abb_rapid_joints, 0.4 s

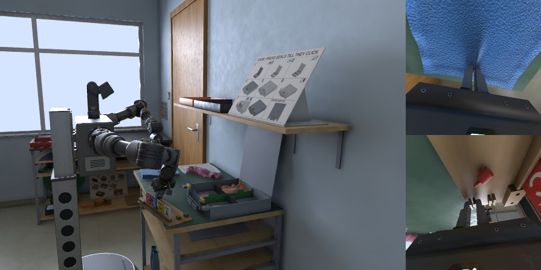R joints 97 73 -112 133 -53 13 48, 327 -287 807, -11 53 -84, -98 -21 0, 14. L joints 110 31 -127 119 -59 3 -101, 457 243 798, 0 0 -100, -100 6 0, 6. Torso joints 618. Base. Camera -53 -1699 1381, 40 90 -17, 92 -40 1
T_ROB_R: MoveAbsJ [97.0,72.8,-112.4,133.4,-52.8,13.4,48.0], vmax, fine, tool0;
T_ROB_R: g_MoveTo 13.6;
T_ROB_L: MoveAbsJ [109.9,31.4,-126.7,118.8,-59.5,3.1,-100.6], vmax, fine, tool0;
T_ROB_L: g_MoveTo 6.2;
Set_torso [617.5];
Set_base [0.0,0.0,0.0];

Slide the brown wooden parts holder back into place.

T_ROB_R: MoveAbsJ [96.8,72.6,-112.0,132.1,-52.4,13.4,49.2], vmax, fine, tool0;
T_ROB_R: g_MoveTo 8.7;
T_ROB_L: MoveAbsJ [109.4,31.3,-126.9,118.5,-59.3,2.8,-100.9], vmax, fine, tool0;
T_ROB_L: g_MoveTo 7.6;
